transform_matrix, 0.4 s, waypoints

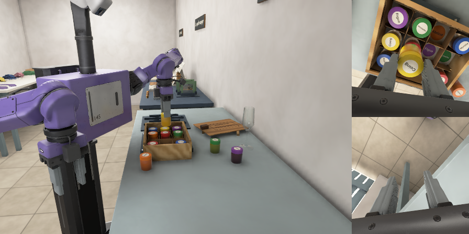R 319 -360 108, 0 0 -100, 24 97 0, 46. L 305 173 144, 1 2 -100, 67 -74 -1, 43. Base. Camera 773 -690 434, -42 86 -30, 90 43 -1
right matrix: -0.972 0.236 -0.004 0.319 0.236 0.972 -0.003 -0.360 0.003 -0.004 -1.000 0.108; gripper: 0.046
left matrix: 0.743 0.670 0.006 0.305 0.669 -0.743 0.017 0.173 0.016 -0.009 -1.000 0.144; gripper: 0.043
base: 0.000 0.000 0.000

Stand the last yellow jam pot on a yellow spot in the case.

right matrix: -0.972 0.236 0.002 0.319 0.236 0.972 0.001 -0.360 -0.001 0.002 -1.000 0.108
left matrix: 0.852 0.523 -0.002 0.286 0.523 -0.852 0.005 0.087 0.001 -0.005 -1.000 0.142; gripper: 0.041
base: 0.000 0.000 -0.001
